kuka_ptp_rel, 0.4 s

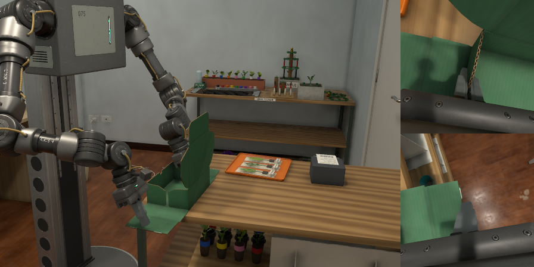R joints 17 32 -31 90 -46 -54 72, 526 -287 797, 42 6 -90, 14 -99 0, 0. L joints 27 18 -64 89 -24 -74 95, 487 102 778, 45 6 -89, 14 -99 0, 3. Torso joints 866. Base. Camera 1110 -1116 1350, -43 86 -28, 89 45 2

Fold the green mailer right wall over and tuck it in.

R: PTP_REL {A1 -0.42, A2 -0.97, A3 -2.28, A4 -2.74, A5 5.56, A6 1.33, A7 -3.80}
R: GRIP(0.3)
L: GRIP(0.0)
